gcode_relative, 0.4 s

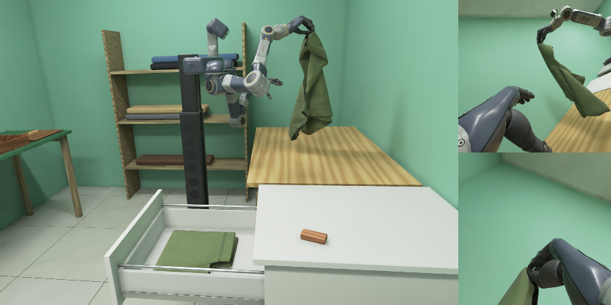R 553 -109 850, 84 34 -42, 39 16 91, 0, tips 15 38 125, 20 52 126, 3 51 126, -12 47 122, -28 49 109. L 382 274 511, 59 -52 -62, -46 42 -79, 96, tips 15 12 123, 21 -105 124, 4 -106 126, -12 -107 122, -27 -104 103. Base. Camera 350 -1801 747, -13 94 -30, 99 12 -4

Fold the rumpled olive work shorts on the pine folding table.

T1 G91 G1 X0.5 Y0.4 Z0.2
